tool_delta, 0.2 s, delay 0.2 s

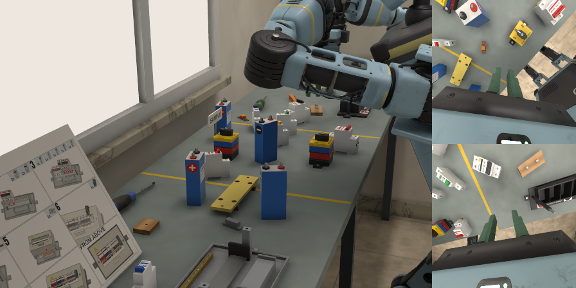R 375 407 1892, -1 100 -1, 45 1 89, 33. L 242 382 1462, -1 100 0, 100 1 -2, 15. Base. Camera 1470, -1 34 94, 100 2 0

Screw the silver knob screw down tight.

done
